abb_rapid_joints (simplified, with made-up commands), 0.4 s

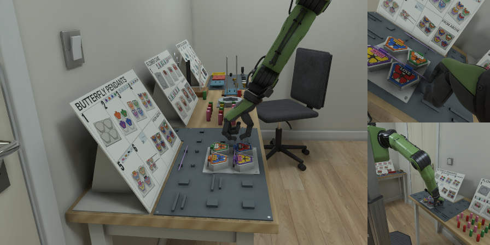R joints -54 60 94 -13 83, 203 -472 16, -4 14 -99, 91 -40 -10, 1, tips 18 35 106, 18 59 108, 7 44 74, -10 40 66. Torso joints 816. Base. Camera 658 392 421, -28 -90 -32, -95 31 -6
MoveAbsJ [-54.3,59.7,94.3,-13.1,83.5], v10, fine, tool0;
g_MoveTo 0.7;
Set_thumb [17.7,35.5,106.1];
Set_index [18.5,58.8,107.9];
Set_middle [6.5,43.6,73.9];
Set_ring [-9.8,40.2,65.7];
Set_torso [816.4];
Set_base [0.0,0.0,0.0];

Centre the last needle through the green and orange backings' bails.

MoveAbsJ [-53.3,58.2,96.1,-15.1,81.9], v40, fine, tool0;
g_MoveTo 0.9;
Set_thumb [17.8,35.6,106.1];
Set_index [18.4,58.7,107.8];
Set_middle [6.5,43.6,74.1];
Set_ring [-9.8,40.2,65.8];
